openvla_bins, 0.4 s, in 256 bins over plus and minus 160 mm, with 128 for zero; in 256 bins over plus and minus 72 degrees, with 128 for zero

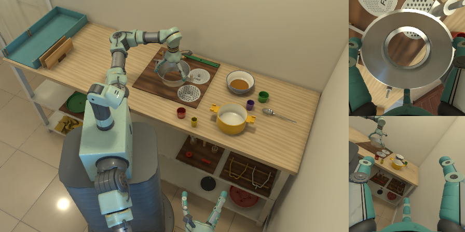R 112 288 1078, 30 -68 67, 95 25 -18, 142, tips 0 -82 147, 71 41 147, -71 41 147. L -5 -254 1805, 1 62 79, 58 64 -51, 142, tips 0 98 136, 84 -49 136, -83 -48 137. Base. Camera 1421, -2 -62 -78

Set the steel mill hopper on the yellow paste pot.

128 128 128 128 128 128 255 128 128 128 128 128 128 128 128 128 187 154 84 128 128 127 255 128 128 128 128 128 128 128 128 128 128 128 128
